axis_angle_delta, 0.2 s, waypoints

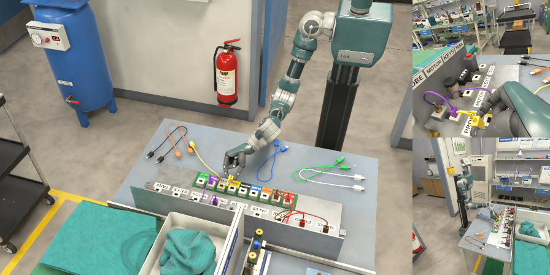R 637 -343 897, 72 1 -69, 1 -100 0, 5, tips 15 32 124, 17 59 125, 6 45 62, -10 44 56, -22 41 51. Base. Camera 1566 -58 2003, -68 -27 -68, -33 94 -5

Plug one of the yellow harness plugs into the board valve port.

position: 0.2 0.1 -1.6; rotation: 0.08 0.43 0.90 0.6; gripper: 0.0; thumb: 0.2 1.9 -0.7; index: 0.2 -2.0 -0.8; middle: 0.0 0.1 0.0; ring: 0.0 -0.1 0.1; little: 0.0 0.0 0.0
base: 0.0 0.0 0.0
